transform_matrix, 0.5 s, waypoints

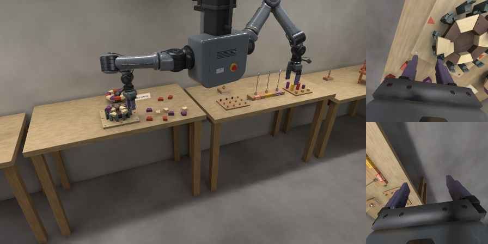R -111 -576 1108, 0 0 -100, -94 34 0, 94. L 383 412 969, 0 0 -100, 99 16 0, 46. Base. Camera -1149 907 1782, 74 -44 -51, -52 -86 -2
right matrix: -0.336 -0.942 0.002 -0.111 -0.942 0.336 -0.003 -0.576 0.002 -0.003 -1.000 1.108; gripper: 0.094
left matrix: -0.162 0.987 0.005 0.383 0.987 0.162 0.000 0.412 -0.001 0.005 -1.000 0.969; gripper: 0.046
base: 0.000 0.000 0.000

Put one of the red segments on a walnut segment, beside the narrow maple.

left matrix: 0.164 0.986 -0.005 0.337 0.986 -0.165 -0.001 0.333 -0.002 -0.004 -1.000 0.949
